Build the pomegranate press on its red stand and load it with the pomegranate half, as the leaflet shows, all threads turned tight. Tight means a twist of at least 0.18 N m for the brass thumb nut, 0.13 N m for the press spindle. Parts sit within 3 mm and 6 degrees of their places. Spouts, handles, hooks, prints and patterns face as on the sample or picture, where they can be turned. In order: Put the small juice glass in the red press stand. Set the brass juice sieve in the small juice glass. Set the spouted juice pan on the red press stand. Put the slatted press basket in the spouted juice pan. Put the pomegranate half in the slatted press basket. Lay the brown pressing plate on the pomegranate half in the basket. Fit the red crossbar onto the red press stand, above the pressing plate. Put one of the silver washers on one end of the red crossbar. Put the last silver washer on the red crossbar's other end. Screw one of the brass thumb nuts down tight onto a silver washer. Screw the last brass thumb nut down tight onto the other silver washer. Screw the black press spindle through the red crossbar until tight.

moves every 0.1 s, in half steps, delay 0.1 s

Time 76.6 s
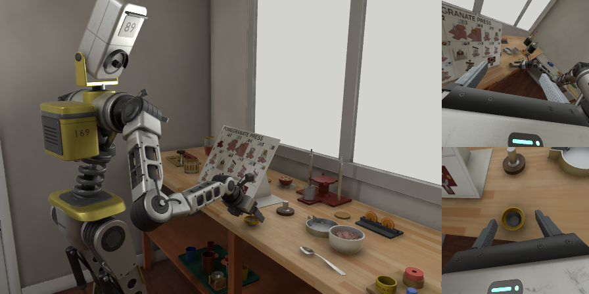C513 R528634538548571552573500432081e457593452 L434557621585522452461463415110e340594624

R506524515
R507524512502498499500
R506520508
R504510505500500500500
hold
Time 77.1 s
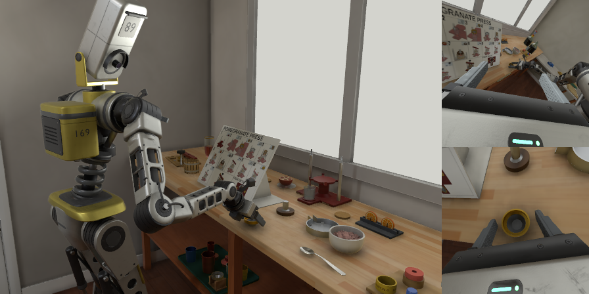C513 R529640542548570553574500433081e458596456 L434557621585522452461463415110e340594624

R500500500
hold
R500500500500500500468
hold
hold
hold
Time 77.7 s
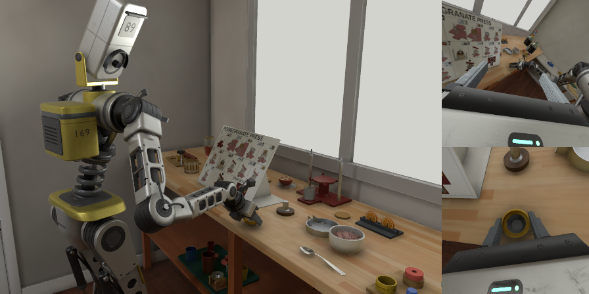C513 R530640542548571552574500433054e458597457 L434557621585522452461463415110e340594624

hold
R500500500500500500493
R500500500500500500504
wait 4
R501480497e508492492
R506458493500502500500e511486486
R527446477500510500500e516484487
R549446457500518500500
R565448443500522500500
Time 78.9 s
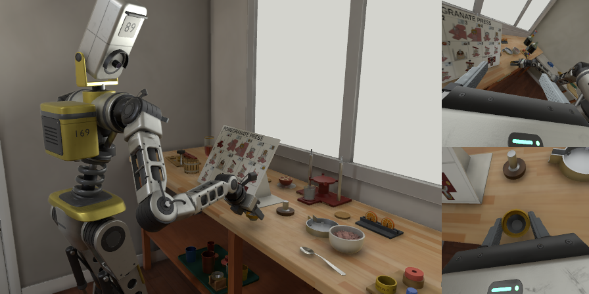C513 R532632539550571551571500430054e460594455 L434557621585522452461463415110e340594624

R575452437500526500500
R580452433500528500500
R579452431500528500500
R577452432500526500500
R577454432499526498500
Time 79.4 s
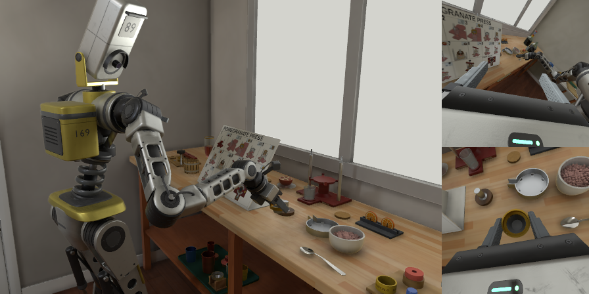C513 R552618522560571538553501415054e467590453 L434557621585522452461463415110e341594624

R577452432499528498500e539478500
R576452434500528500500
R571456438498526501500
R565460443498522501500
R548470455499516498500
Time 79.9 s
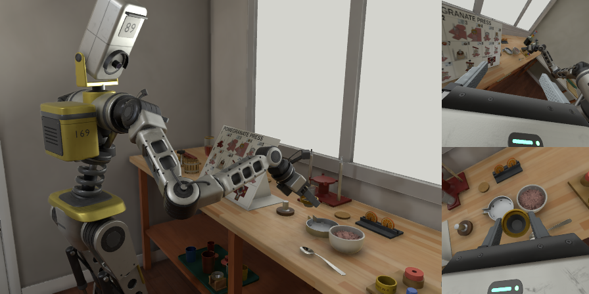C513 R573606504567571521530501405054e477584453 L434557621585522452461463415110e341595624

R531482471499512498500
R514490487
R503496497
R500500500
hold
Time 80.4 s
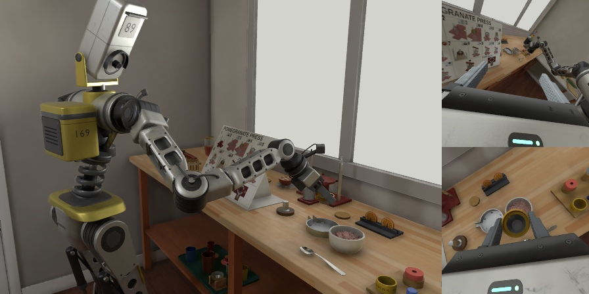C513 R581601497569571515521500402054e482581454 L434557621585522452461463415110e341595624

B502500501
B510500511
B523501527
R502502506 B538502544
R503502507 L500504506 B548502556
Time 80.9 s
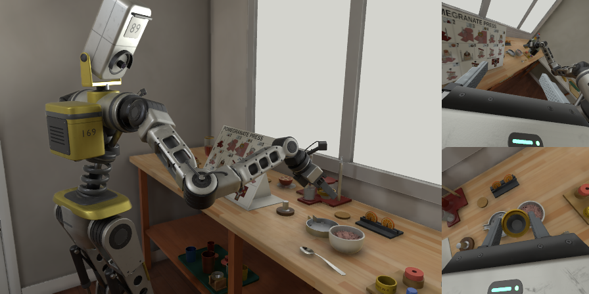C513 R586601512568570519526500404054e488581461 L434557628587522457466463413110e340595626

L499502504 B552502560
R499500502 B548502555
B538502544
R497498496 B523501528
hold
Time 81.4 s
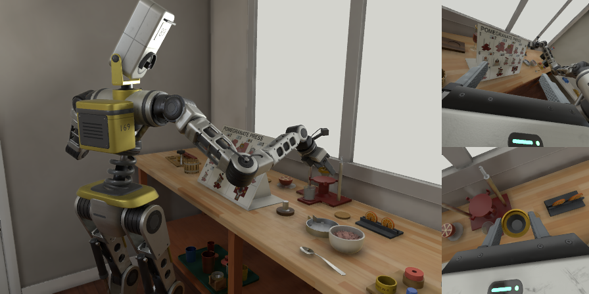C513 R602601572563571531545499411054e516581503 L429557655594522475484463409110e337594633

R499498492 L501498494
hold
R500500500
hold
hold
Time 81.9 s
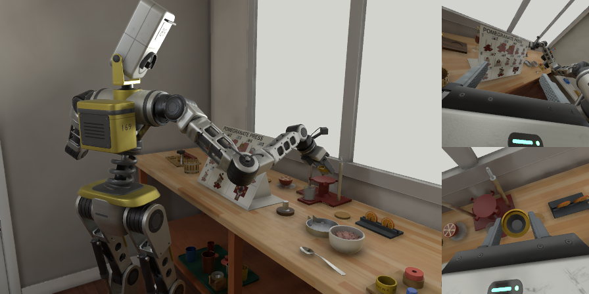C513 R602601572563571532545500411054e517581505 L428557654594522475484463408110e337595634

hold
E512500
E537500
E571500
E600500
E615500
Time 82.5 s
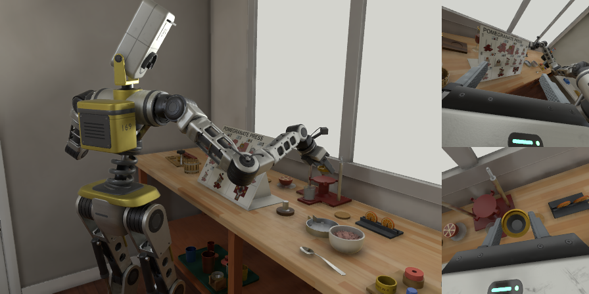C513 R602601572563571532545500411054e517581506 L428557654594522475484463408110e337595634

E613500
E592500
E559500
hold
hold
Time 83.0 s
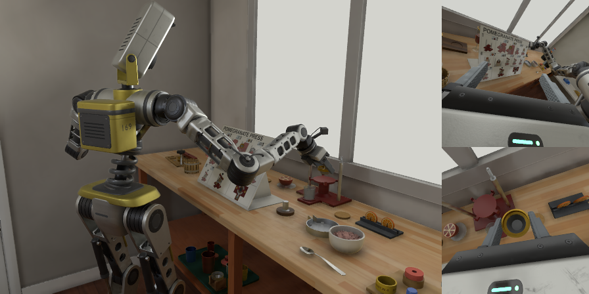C513 R602601572563571532545500411054e517581506 L428557654594522475484463408110e337595634

hold
hold
hold
hold
R494514517500494500500
R487530539500488500500
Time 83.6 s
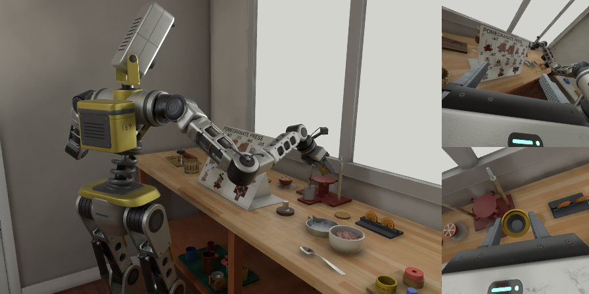C513 R601601572563571532546500411054e517581506 L428557654594522475484463408110e337595634

R479548560500482500500
R474560576500478500500
R473560577500476500500
R474554571500478500500
R480542554502484501500
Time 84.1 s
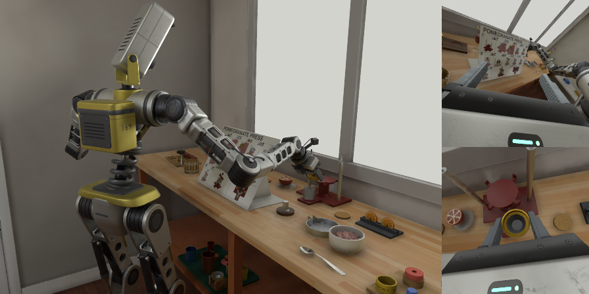C513 R595615591556571543562499421054e518584511 L428557654594522475484463408110e337595634

R488526535502490501500
R493512515500494500500
R498504503
hold
hold
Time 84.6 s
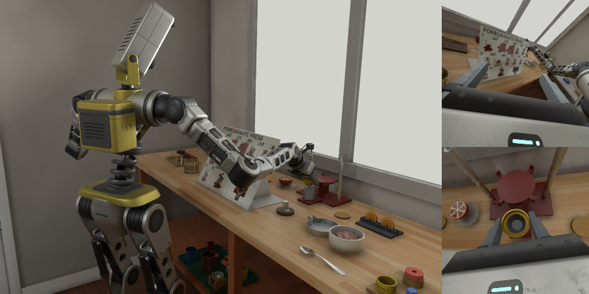C513 R593621597553571547567500426054e519586515 L428557654594522475484463408110e337595634

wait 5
R499500497
hold
hold
hold
R505510503
R507520507
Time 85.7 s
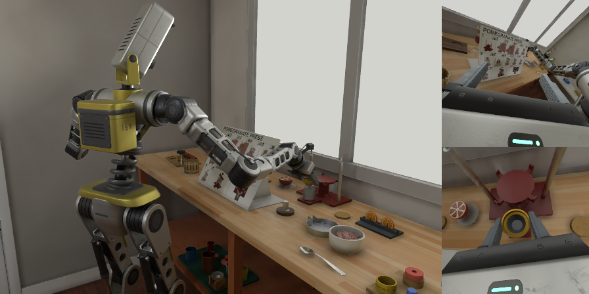C513 R593621597553571547567500426054e519586515 L428557654594522475484463408110e337595634

R506524506
R503520502
R500520500
R500518500
hold
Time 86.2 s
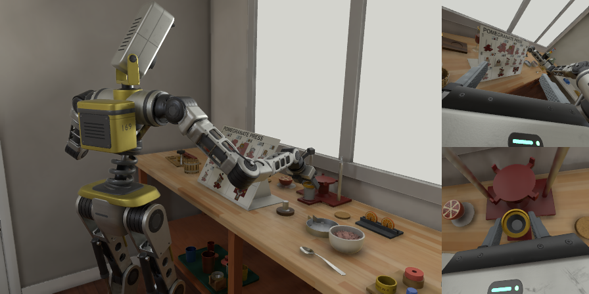C513 R594626598553571547567500426054e518588517 L428557654594522475484463408110e337595634

R500502500
hold
hold
R500500500500500500517
hold
hold
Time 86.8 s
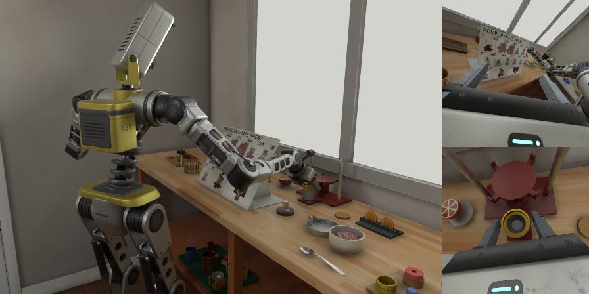C513 R594627598553571547567500426071e518588517 L428557654594522475484463408110e337595634

hold
R497490498
R491474492
R486460477502500501500
R485452460503500502500
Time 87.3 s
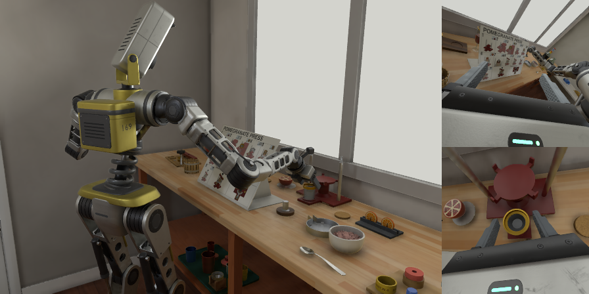C513 R593624596553571547567500426071e518587516 L428557654594522475484463408110e337595634

R486454439506500506500
R489458420507502507500
R490458411507506507500
R491456409506510509500
R493450410502516511500
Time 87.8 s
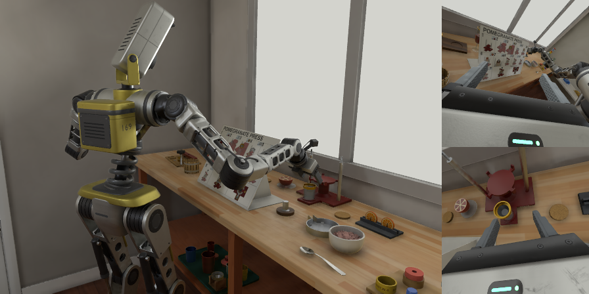C513 R589611576550571550564508424071e512582500 L428557654594522475484463408110e337595634

R496444412498522511500
R500440422493530507460
R501442434489536507460
R501450449487538506460
R502462463485540505486
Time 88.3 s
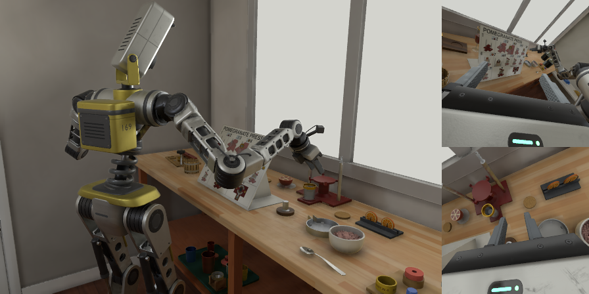C513 R588595556555577533542508410030e507578492 L428557654594522475484463408110e337595634

R504472474485540502500
R507484481486538500500
R508498484488538497500
R507514485487540494500
R507532488490540494500
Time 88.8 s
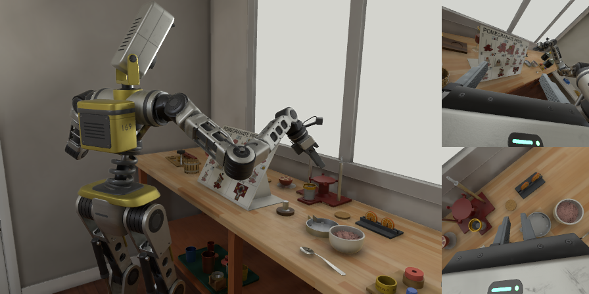C513 R590591549562579501506496400023e514572494 L428557654594522475484463408110e337595634

R510548488495542490500
R511564486497544486500
R513578482501546484500e523478512
R514588478506546487500e533454511
R512598474510544492500e540450523
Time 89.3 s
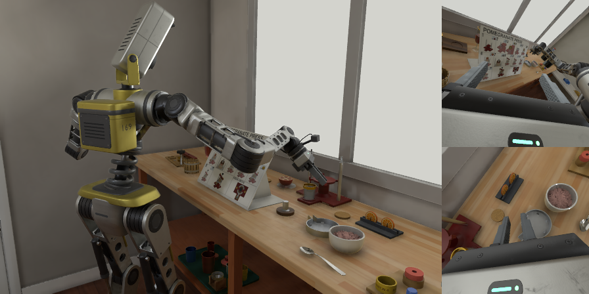C513 R593608545564571471464494407023e520569498 L428557654594522475484463408110e337595634

R508596479509534496500e541456533
R505588489506518499500e530472531
R500572496503506499500e514500523
R498552499e502522515
R497532501
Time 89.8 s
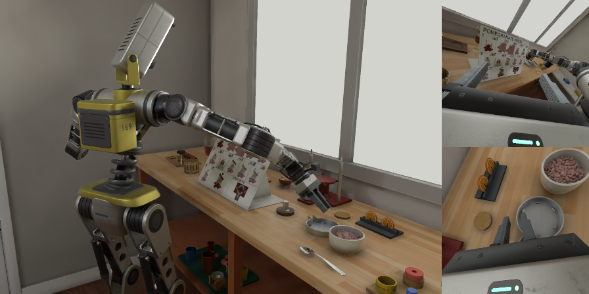C513 R595630541560570462446500416023e528561506 L428557654594522475484463408110e337595634

R497514501
hold
R499500502
hold
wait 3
R508512495
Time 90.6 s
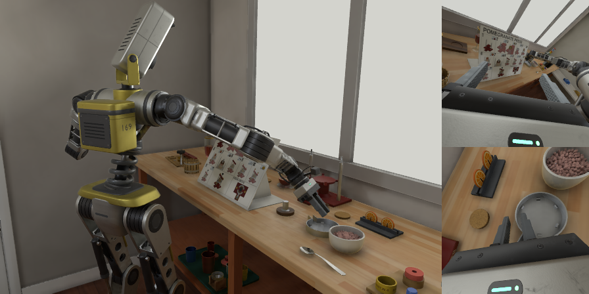C513 R595633541560571462446500416023e528564506 L428557654594522475484463408110e337595634

R513524491
R513528491
R511522493
R507514497
hold
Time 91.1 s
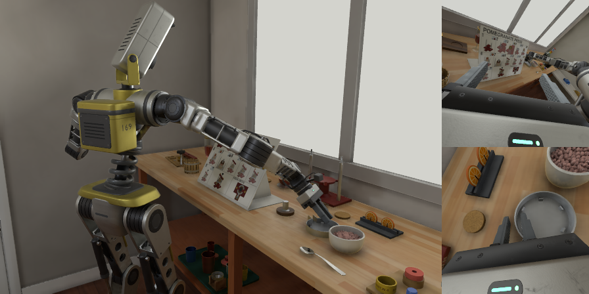C513 R597639539559571462446500416023e527568508 L428557654594522475484463408110e337595634

hold
R500500500500500500477
hold
hold
hold
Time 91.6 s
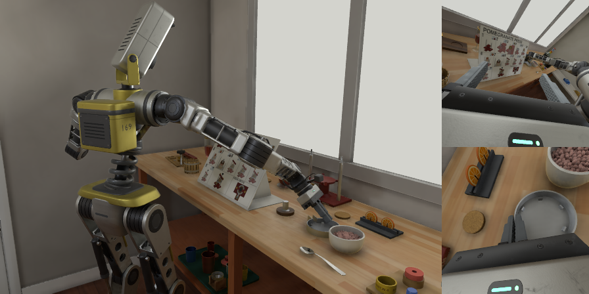C513 R598639539560571462446500416003e526568508 L428557654594522475484463408110e337595634

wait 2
R502480501e512474500
R505460508499498502500e521450501
R517448532498488506500
R529450559498478511500
R540454579500470514500
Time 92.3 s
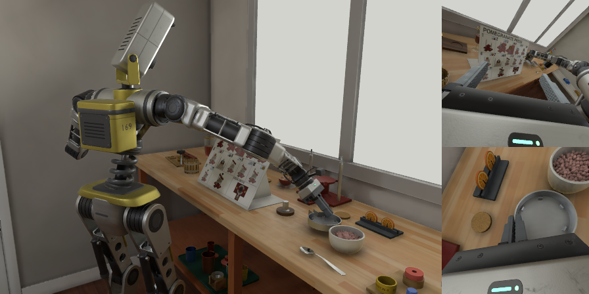C513 R599632543560572464449499414003e529562509 L428557654594522475484463408110e337594634

R541458589500462514500
R534458597500458514500
R525454599500456514500
R511448595500452514500
R495444587500450514500
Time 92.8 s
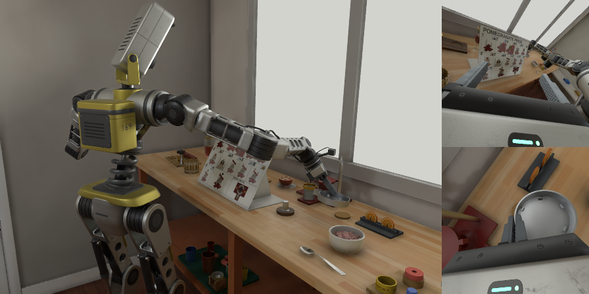C513 R609621567558581486483495402003e533566519 L428557654594522475484463408110e337594634

R476440579500448512500
R459438576499448509500
R449436574500448507500
R446438575500448507500
R455444575501448506500
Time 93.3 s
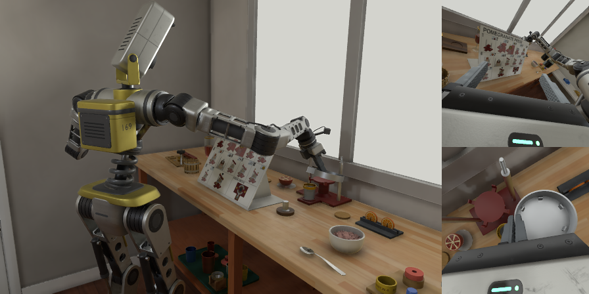C513 R601605590549586513532496405003e535561522 L428557654594522475484463408110e337594634

R465452577505450503500
R477462570508452503500
R488472556509452501500
R497488538510452499500
R499504523512452496500
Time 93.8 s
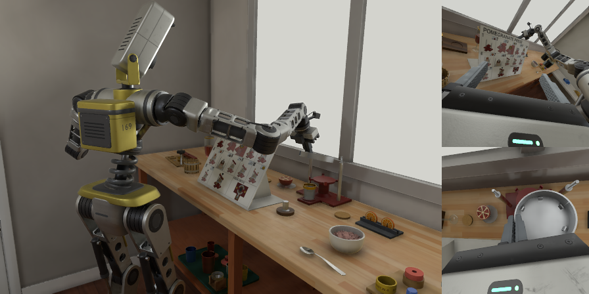C513 R593593609533586538572503431003e536562529 L428557655594522475484463408110e337594634

R501526510516454493500
R502546501516458489500
R503562495517464487500e484534480
R503570492517470485500
R503558492513480487500
